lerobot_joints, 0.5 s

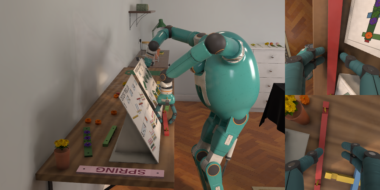R joints 86 85 -80 127 -110 69 -25, 448 -287 112, 35 -4 -94, 3 -100 6, 39, tips 0 -29 145, 12 27 147, -12 27 147. L joints 103 77 -116 111 -87 53 39, 417 314 17, 0 0 -100, 98 -20 0, 32, tips 0 25 146, 12 -24 146, -12 -25 147. Torso joints 469. Base. Camera 795 1823 582, -16 -95 -27, -99 17 1
{"right_j1.pos": 85.8, "right_j2.pos": 85.3, "right_j3.pos": -79.8, "right_j4.pos": 127.3, "right_j5.pos": -109.5, "right_j6.pos": 68.6, "right_j7.pos": -24.6, "right_grip.pos": 31, "right_thumb_x.pos": 0.0, "right_thumb_y.pos": -28.8, "right_thumb_z.pos": 145.0, "right_index_x.pos": 11.5, "right_index_y.pos": 27.4, "right_index_z.pos": 147.0, "right_middle_x.pos": -11.5, "right_middle_y.pos": 27.2, "right_middle_z.pos": 146.8, "left_j1.pos": 102.6, "left_j2.pos": 77.0, "left_j3.pos": -116.0, "left_j4.pos": 111.2, "left_j5.pos": -87.3, "left_j6.pos": 52.9, "left_j7.pos": 39.1, "left_grip.pos": 25, "left_thumb_x.pos": 0.0, "left_thumb_y.pos": 24.7, "left_thumb_z.pos": 145.6, "left_index_x.pos": 11.5, "left_index_y.pos": -24.2, "left_index_z.pos": 146.5, "left_middle_x.pos": -11.5, "left_middle_y.pos": -24.5, "left_middle_z.pos": 146.6, "t1.pos": 468.9, "forward.pos": 0.0, "left.pos": 0.0, "turn_left.pos": 0.0}

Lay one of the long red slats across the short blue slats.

{"right_j1.pos": 86.8, "right_j2.pos": 72.1, "right_j3.pos": -79.1, "right_j4.pos": 108.1, "right_j5.pos": -88.0, "right_j6.pos": 75.7, "right_j7.pos": -27.9, "right_grip.pos": 31, "right_thumb_x.pos": 0.0, "right_thumb_y.pos": -28.9, "right_thumb_z.pos": 144.9, "right_index_x.pos": 11.5, "right_index_y.pos": 27.3, "right_index_z.pos": 147.1, "right_middle_x.pos": -11.5, "right_middle_y.pos": 26.9, "right_middle_z.pos": 146.8, "left_j1.pos": 102.6, "left_j2.pos": 77.1, "left_j3.pos": -116.1, "left_j4.pos": 111.4, "left_j5.pos": -87.7, "left_j6.pos": 52.6, "left_j7.pos": 39.4, "left_grip.pos": 1, "left_thumb_x.pos": 0.0, "left_thumb_y.pos": -7.6, "left_thumb_z.pos": 132.0, "left_index_x.pos": 11.5, "left_index_y.pos": 2.0, "left_index_z.pos": 138.1, "left_middle_x.pos": -11.5, "left_middle_y.pos": 1.0, "left_middle_z.pos": 138.2, "t1.pos": 468.7, "forward.pos": 0.1, "left.pos": 0.0, "turn_left.pos": 0.0}
